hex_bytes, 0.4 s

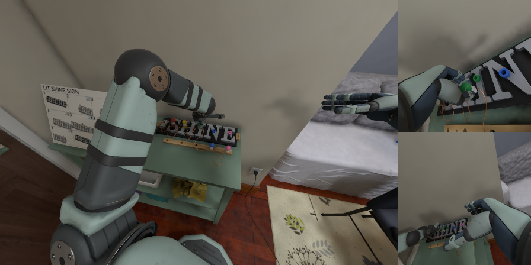R 304 173 253, -86 31 42, 50 26 83, 81, tips 13 -10 103, 18 89 104, 3 90 105, -11 90 102. L 3 477 507, 0 100 -1, 22 -1 -98, 10, tips 13 -28 104, 20 -50 105, 5 -51 105, -8 -34 49. Base. Camera 557, 0 72 69, 100 0 0

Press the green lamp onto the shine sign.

8007FB7FF8008008000008008008008008008008008008008008008008B2694808800800800FFF8008008008008008008008008008007F97EE800800800
